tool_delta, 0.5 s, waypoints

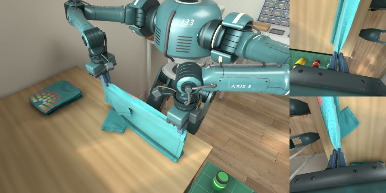R -161 443 616, 8 99 10, -64 12 -76, 4. L 121 442 366, 7 99 9, 65 -12 75, 7. Base. Camera 1390, 0 64 77, 100 0 0

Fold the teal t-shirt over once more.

R499490498502500500497 L500510498498500500501
